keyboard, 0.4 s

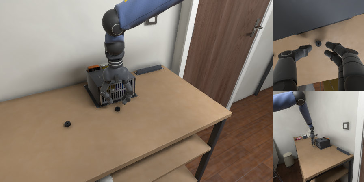R -70 520 686, 2 100 0, 98 -2 18, 41, tips 0 -33 177, 15 32 178, -15 31 178. Base. Camera 1388, 2 56 83, 100 -4 0

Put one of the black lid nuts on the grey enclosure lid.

> f6 s1 x4 thumb 0 4 0 index 0 -3 0 middle 0 -3 0
